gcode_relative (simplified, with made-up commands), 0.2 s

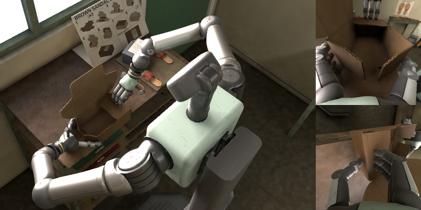R 506 -112 929, 2 52 -85, 2 85 52, 25, tips 0 -22 145, 23 21 147, 0 20 147, -23 20 147. L 517 90 874, -4 -98 -20, -100 4 1, 126, tips 0 90 135, 23 -89 137, 0 -89 137, -23 -89 137. Base. Camera -224 608 2348, 34 -47 -81, -74 -67 8

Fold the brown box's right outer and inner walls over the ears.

T1 G91 G1 X0.2 Y2.2 Z-1.4 A-6.6 B0.4 C0.1 S24.2
T2 G91 G1 X-0.1 Y0.3 Z0.0
